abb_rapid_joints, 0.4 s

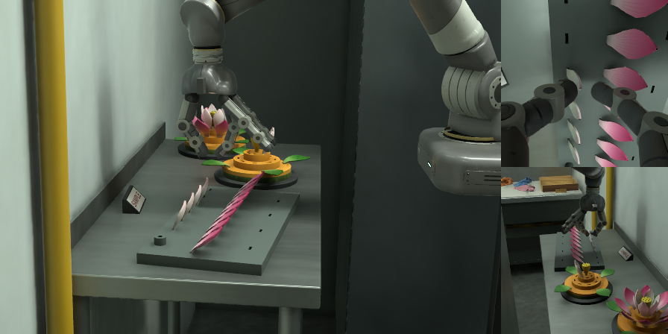R joints -33 32 -36 94 0 75 161, 613 70 137, -5 1 -100, -98 19 5, 13, tips 0 -19 176, 30 122 159, 0 17 179, -30 125 157. Torso joints 729. Base. Camera 497 1747 527, 2 -97 -25, -100 -3 2
MoveAbsJ [-33.3,32.3,-35.7,93.9,0.0,74.8,161.2], vmax, fine, tool0;
g_MoveTo 13.2;
Set_thumb [0.0,-19.4,175.9];
Set_index [30.3,121.9,159.5];
Set_middle [0.0,17.1,178.6];
Set_ring [-30.3,124.7,157.0];
Set_torso [728.5];
Set_base [0.0,0.0,0.0];

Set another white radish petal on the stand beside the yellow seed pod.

MoveAbsJ [-33.9,35.3,-34.8,92.8,3.1,72.7,163.7], vmax, fine, tool0;
g_MoveTo 13.3;
Set_thumb [0.0,-19.8,175.9];
Set_index [30.3,125.2,156.3];
Set_middle [0.0,17.2,178.5];
Set_ring [-30.3,125.0,156.5];
